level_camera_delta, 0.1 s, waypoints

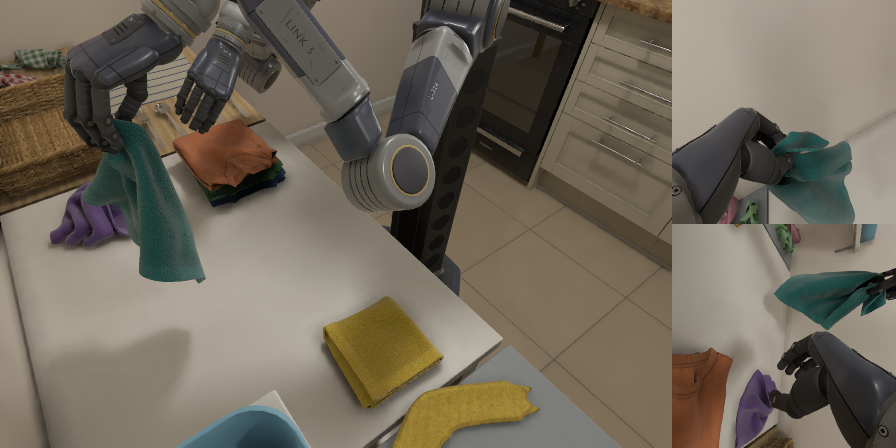R -248 434 701, -57 82 -3, 5 0 -100, 30, tips 15 24 124, 21 69 126, 4 69 125, -13 70 122, -28 72 109. L -262 283 427, -25 95 -18, 77 31 56, 2, tips 17 -41 122, 21 -59 126, 2 -57 126, -13 -50 122, -27 -51 109. Base. Camera 1415, 0 71 70, 100 0 0

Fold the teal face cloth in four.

R502499499500500500501t500500500i500500500m501501500r500500500l500500500 L503499499500500500498t504462477i499529486m503514493r500501499l500500500 B394619364
